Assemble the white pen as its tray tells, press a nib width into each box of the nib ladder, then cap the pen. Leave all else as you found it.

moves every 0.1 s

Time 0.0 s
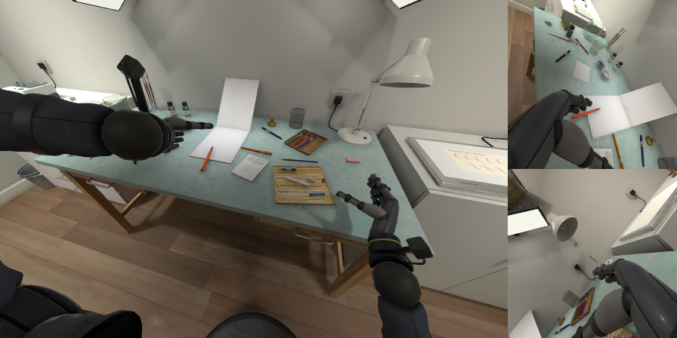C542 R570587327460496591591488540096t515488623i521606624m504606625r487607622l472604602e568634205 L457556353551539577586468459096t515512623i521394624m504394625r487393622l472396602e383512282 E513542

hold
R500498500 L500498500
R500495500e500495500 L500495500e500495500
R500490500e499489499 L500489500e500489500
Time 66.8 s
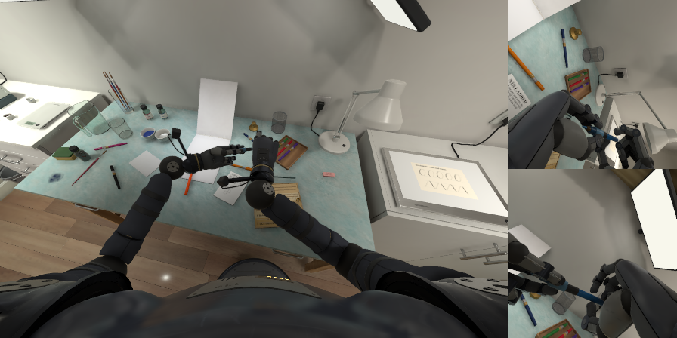C556 R505610348511570571505428570009t516529606i520562608m506544570r490540563l480537558e564627261 L486611346598482499488437423005t515467624i524447626m506446625r490460561l480464557e406622254 E500555

Rt501497500m500500504l500502501
Rt501501500r500500502
Ri499500500m500500502r500500502
Rl500501501
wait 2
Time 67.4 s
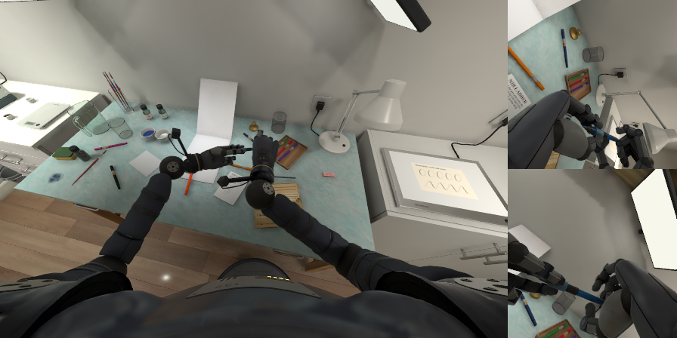C556 R505610348511570571505428570011t517529606i518565608m506544574r490540566l479539560e564627261 L486611346598482499488437423005t515467624i524447626m506446625r490460561l480464557e406622254 E500555

hold
R499496495
R499489487
R505492482499498501500
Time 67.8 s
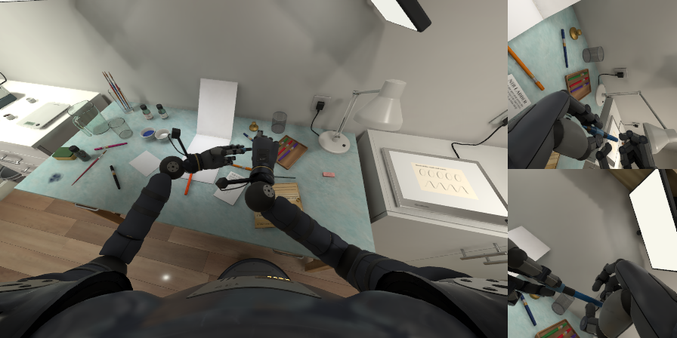C556 R505607345510570571505429570011t517529606i518565608m506544574r490540566l479539560e563628261 L486611346598482499488437423005t515467624i524447626m506446625r490460561l480464557e406622254 E500555

R517506480499497501500e527501485
R528523482499495500500
R535534486499494500500
R538539488498494501500
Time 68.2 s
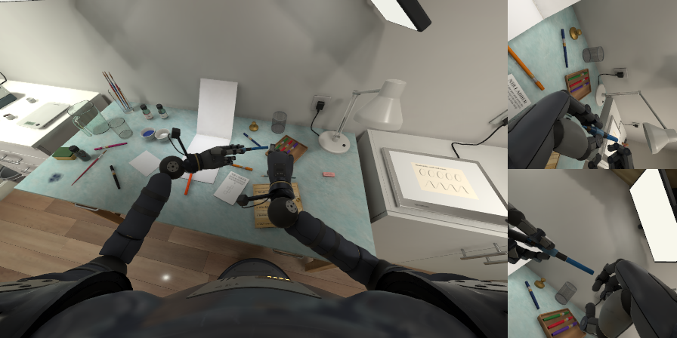C556 R515615338505571570500430571011t517529606i518565608m506544574r490540566l479539560e580626251 L486611346598482499488437423005t515467624i524447626m506446625r490460561l480464557e406622254 E500555

R538540488496494502500e556480471
R537540488493495504500e552475476
R538540489490495505500
R537538490487496506500
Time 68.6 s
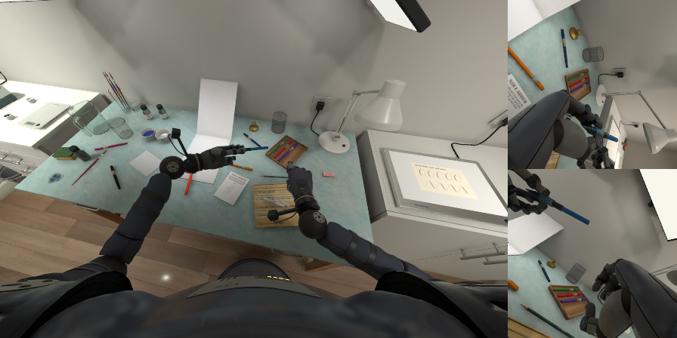C556 R530633333496577563498437577011t517529606i518565608m506544574r490540566l479539560e602617240 L486611346598482499488437423005t515467624i524447626m506446625r490460561l480464557e406622254 E500555

R536536491484497507500
R533534491482497507500
R531532492482497507500
R530531493482498508500e527469505
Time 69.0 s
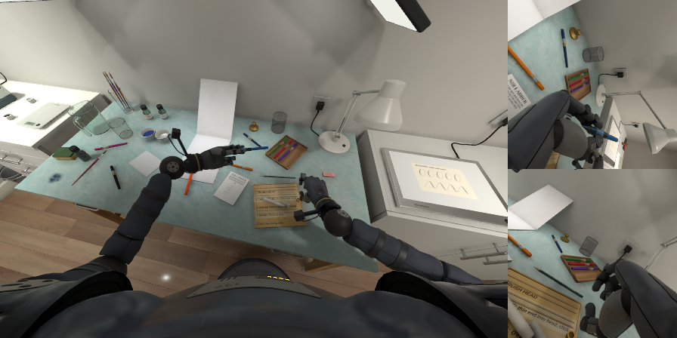C556 R544649328484589542499458591011t517529606i518565608m506544574r490540566l479539560e616604237 L486611346598482499488437423005t515467624i524447626m506446625r490460561l480464557e406622254 E500555

R530531493482498508500e524469508
R524524495486498506500
R512511497
R502502499498500500500
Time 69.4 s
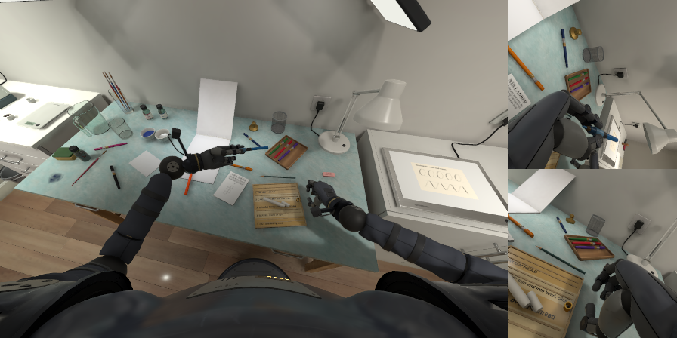C556 R554659325475594524500476597011t517529606i518565608m506544574r490540566l479539560e623594239 L486611346598482499488437423005t515467624i524447626m506446625r490460561l480464557e406622254 E500555

L499500499
R499500500
R496506501496500499500t500498501i500502500
R489517503488500499500
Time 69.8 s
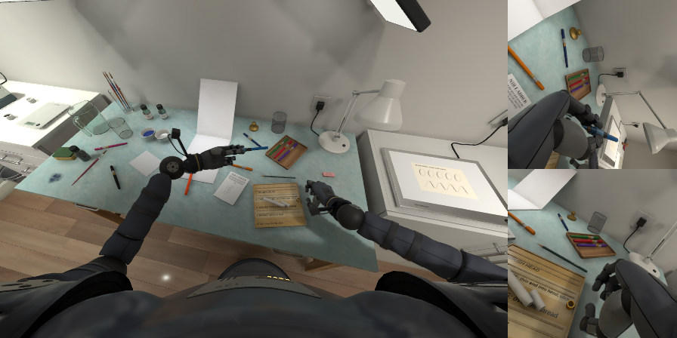C556 R552660325476595519500480598012t517528607i518566608m506544574r490540566l479539560e623595241 L486611346598482499488437423005t515467624i524447626m506446625r490460561l480464557e406622254 E500555

R485524505484500499500t500499500
R485526505485500499500
R489523503489500499500
R495519500
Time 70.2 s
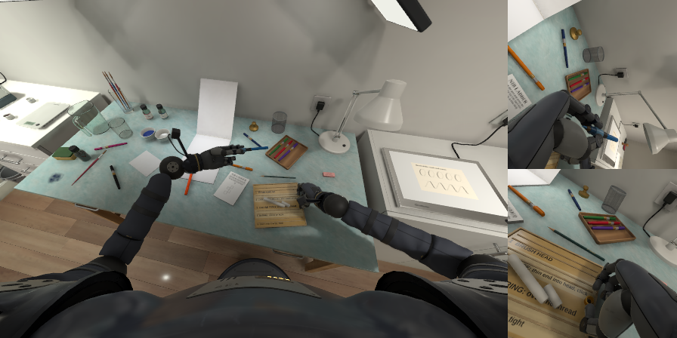C556 R547671326477597500500500600013t517527606i518567608m506544574r490540566l479539560e617601250 L486611346598482499488437423005t515467624i524447626m506446625r490460561l480464557e406622254 E500555

R500512499
R500505499500500500500
R500501500
hold
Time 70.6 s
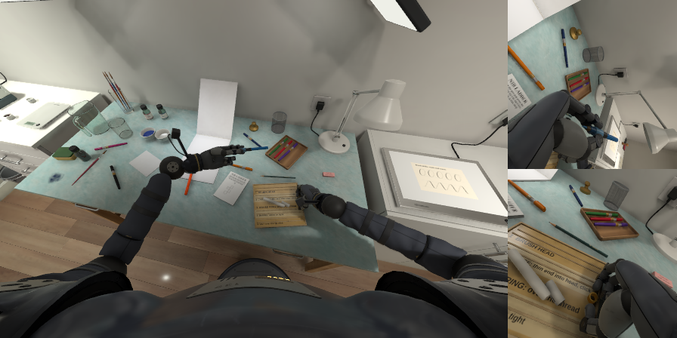C556 R547673326477597500500500600013t517527606i518567608m506544574r490540566l479539560e616602250 L486611346598482499488437423005t515467624i524447626m506446625r490460561l480464557e406622254 E500555

hold
Rt500505500i500495500
hold
Ri500495500
Rt500502500i501495500
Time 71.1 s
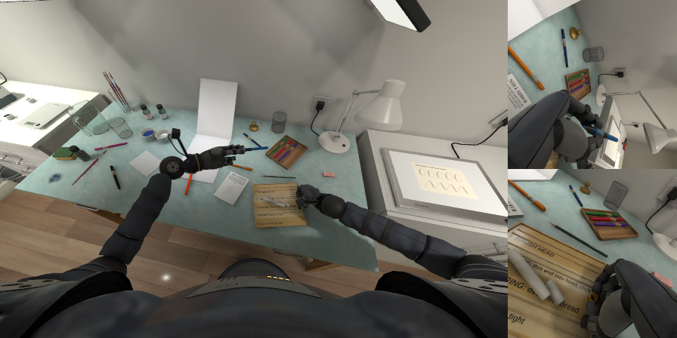C556 R547673326477597500500500600006t517532606i518562608m506544574r490540566l479539560e616602250 L486611346598482499488437423005t515467624i524447626m506446625r490460561l480464557e406622254 E500555

Ri501495500
Rt500502500i501494500
Rt500499499i500498498
Rt500502498i500497497m500500498r500500498l500500498
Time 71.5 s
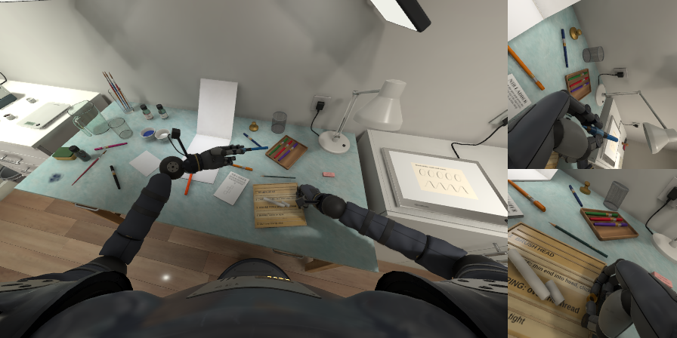C556 R547673326477597500500500600004t517532607i518558609m506544574r490540566l479539560e616602250 L486611346598482499488437423005t515467624i524447626m506446625r490460561l480464557e406622254 E500555

Rt501505497i501496496m500500497r500500497
Ri501496498m500500497l501500497
Rt501506498i501494498m500500497r500500497
R500500500t500505498m500500497r500500497l501500497
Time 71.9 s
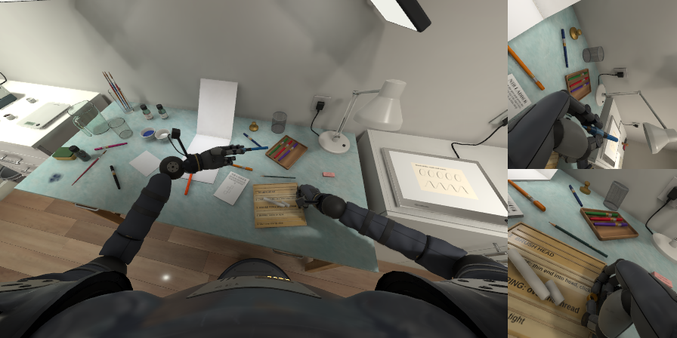C556 R547673326477597500500500600003t518533606i519559608m506544570r490540563l479539557e616602250 L486611346598482499488437423005t515467624i524447626m506446625r490460561l480464557e406622254 E500555

Ri501493497m500500497
Rm500500497r500500497l500500498
Rm500500497l500500498
Rm500500497r500501497l500500498
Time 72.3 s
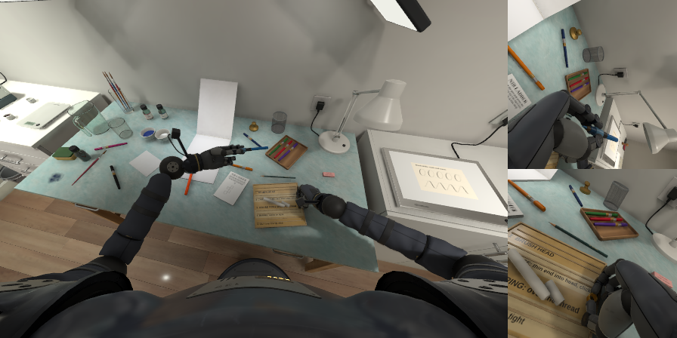C556 R547673326477597500500500600003t518533606i518559608m506544566r491540559l479539554e616602250 L486611346598482499488437423005t515467624i524447626m506446625r490460561l480464557e406622254 E500555

hold
Rm500501498r499501498l500501498
hold
R500498500 L500500500492501499500
R500494500m500500499r500502499l500501499 L501500500479503500500
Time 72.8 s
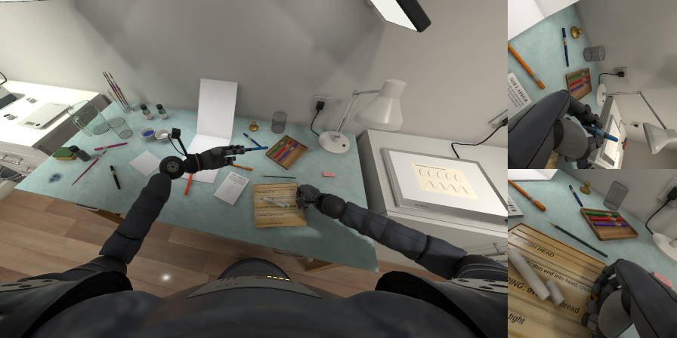C556 R547673326477597500500500600004t518533606i518559608m506545564r490541557l479540552e616602250 L486611346598482499488436424005t515467624i524447626m506446625r490460561l480464557e405621254 E500555

R500487500 L501500501469504500500
R500479500 L500501501465504500500
R497469503500494501500 L500501501472503501500
R491460508501484502500 L500500500487502501500
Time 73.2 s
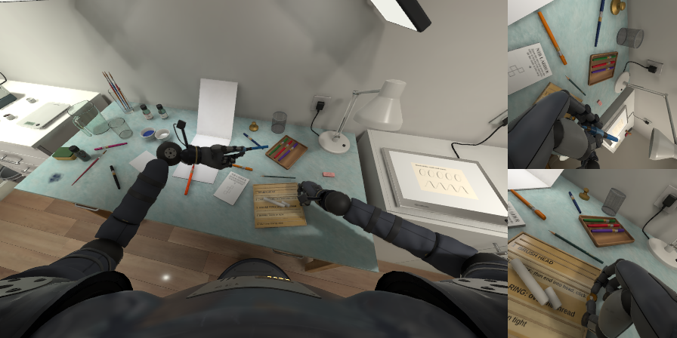C556 R547664326477597500497500600004t518533606i518559608m506545563r490543556l478541551e619598252 L487611346598482503485408463005t515467624i524447626m506446625r490460561l480464557e402616264 E500555

R486457511501475504500
R483458513501469506500
R483460515501470508500 L500499500500500500500
R484462516501474511500
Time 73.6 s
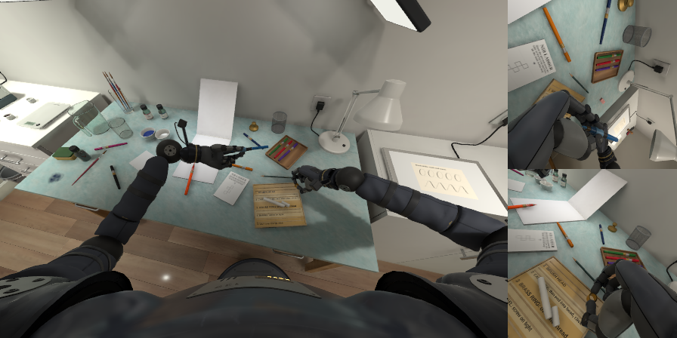C556 R540647331471595491458496591004t518533606i518559608m506545563r490543556l478541551e624585263 L487611346598483502484407466005t515467624i524447626m506446625r490460561l480464557e402616265 E500555

R485463515499479514500e497490518 L500500500
R485461515497486521500e492508508
R484461515494494528500e490518502
R487466513491502531500
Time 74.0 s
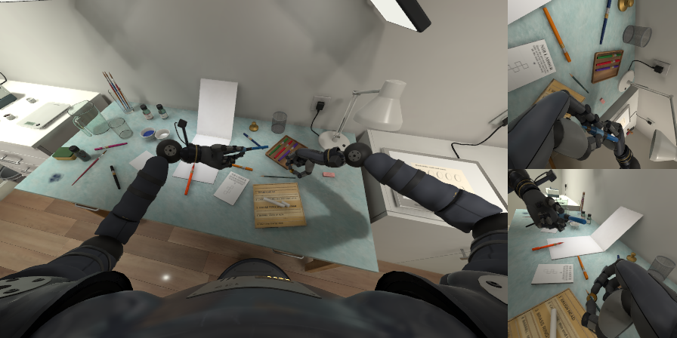C556 R532630338448583480443484580004t518533606i518559608m506545563r490543556l478541551e621586267 L487612346598483502484407466005t515467624i524447626m506446625r490460561l480464557e402616265 E500555

R489472511489508531500
R491477509488512530500
R491480507487514529500
R491481506487514529500
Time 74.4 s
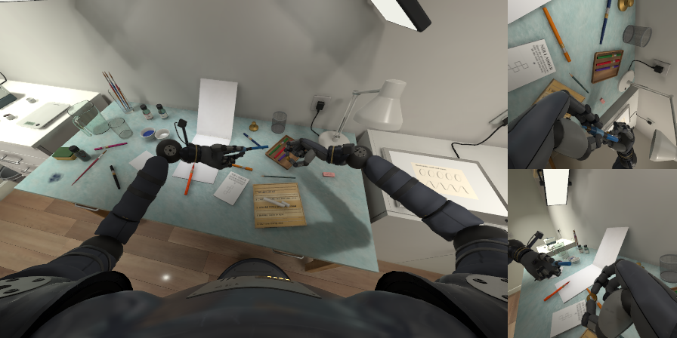C556 R527617342415548480465477591004t518533606i518559608m506545563r490543556l478541551e617595263 L487611346598483502484407466005t515467624i524447626m506446625r490460561l480464557e402616265 E500555

R490481506487514529500
R490481506487513528500
R488483506487512527500
R483489504490510520500e474528487
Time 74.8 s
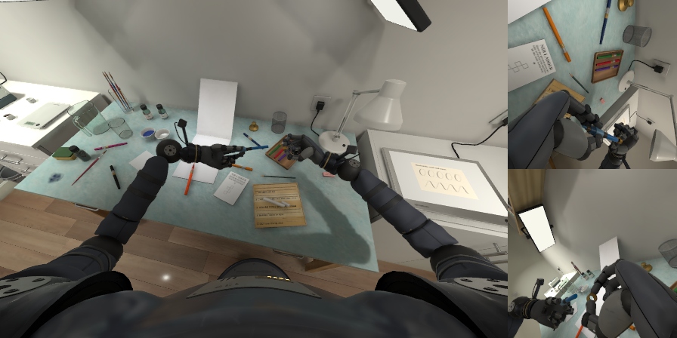C556 R522608345400507493492487599004t518533606i518559608m506545563r490543556l478541551e609608255 L487611346598483502484407466005t515467624i524447626m506446625r490460561l480464557e402616265 E500555

R479495502494506512500e477522494
R485498501498503506500e487511499
R494500500e495504500
hold
